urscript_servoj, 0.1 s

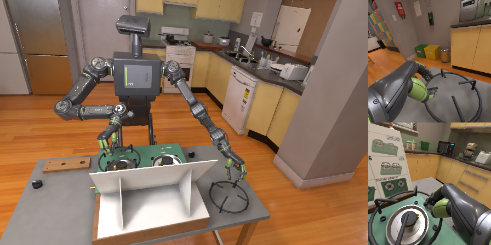R joints 51 34 -72 116 0 -104 123, 523 -160 155, 53 11 -84, 55 -80 24, 0, tips 16 47 122, 24 50 126, 5 43 121, -10 43 56, -22 42 51. L joints 44 28 -22 56 3 -43 72, 717 413 95, 51 -13 -85, -60 -76 -24, 30, tips 15 -25 125, 23 -69 126, 6 -69 126, -10 -40 66, -22 -39 60. Torso joints 425. Camera 1334 -94 799, -82 28 -50, 26 96 11
servoj([0.8840, 0.6005, -1.2498, 2.0296, -0.0071, -1.8226, 2.1554]) # right
rq_move(255) # right
set_thumb([0.016, 0.047, 0.122]) # right
set_index([0.024, 0.050, 0.126]) # right
set_middle([0.005, 0.043, 0.121]) # right
set_ring([-0.010, 0.043, 0.056]) # right
set_little([-0.022, 0.042, 0.051]) # right
servoj([0.7613, 0.4856, -0.3917, 0.9706, 0.0481, -0.7495, 1.2620]) # left
rq_move(177) # left
set_thumb([0.015, -0.025, 0.125]) # left
set_index([0.023, -0.069, 0.126]) # left
set_middle([0.006, -0.069, 0.126]) # left
set_ring([-0.010, -0.040, 0.066]) # left
set_little([-0.022, -0.039, 0.060]) # left
set_torso([0.425])

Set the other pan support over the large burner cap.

servoj([0.8483, 0.5767, -1.2766, 2.0160, -0.0463, -1.8190, 2.1924]) # right
rq_move(254) # right
set_thumb([0.021, 0.080, 0.102]) # right
set_index([0.018, 0.030, 0.115]) # right
set_middle([0.004, 0.033, 0.114]) # right
set_little([-0.021, 0.041, 0.051]) # right
servoj([0.7613, 0.4855, -0.3918, 0.9718, 0.0472, -0.7509, 1.2622]) # left
rq_move(176) # left
set_thumb([0.015, -0.024, 0.125]) # left
set_ring([-0.010, -0.041, 0.066]) # left
